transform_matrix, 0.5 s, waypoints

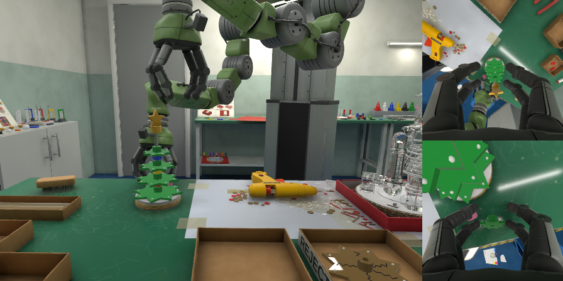R 558 -92 29, 20 13 -97, 52 -85 0, 49, tips 18 -33 147, 18 33 147, -18 33 147, -18 -33 146. L 603 94 271, 0 0 -100, 99 -14 0, 44, tips 19 30 146, 18 -30 147, -18 -30 147, -18 30 147. Base. Camera 936 532 270, -69 -70 -18, -72 70 1
right matrix: 0.828 0.523 0.203 0.558 0.507 -0.852 0.127 -0.092 0.239 -0.002 -0.971 0.029; gripper: 0.049; thumb: 0.018 -0.033 0.147; index: 0.018 0.033 0.147; middle: -0.018 0.033 0.147; ring: -0.018 -0.033 0.146
left matrix: 0.145 0.990 -0.001 0.603 0.989 -0.144 0.004 0.094 0.004 -0.001 -1.000 0.271; gripper: 0.044; thumb: 0.019 0.030 0.146; index: 0.018 -0.030 0.147; middle: -0.018 -0.030 0.147; ring: -0.018 0.030 0.147
base: 0.000 0.000 0.000

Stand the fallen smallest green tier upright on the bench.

right matrix: 0.828 0.523 0.203 0.557 0.507 -0.852 0.127 -0.092 0.239 -0.002 -0.971 0.029; gripper: 0.031; thumb: 0.018 -0.023 0.147; index: 0.018 0.023 0.147; middle: -0.018 0.024 0.147; ring: -0.018 -0.023 0.146
left matrix: 0.144 0.990 -0.001 0.603 0.990 -0.144 0.005 0.094 0.004 -0.002 -1.000 0.271; thumb: 0.019 0.031 0.146
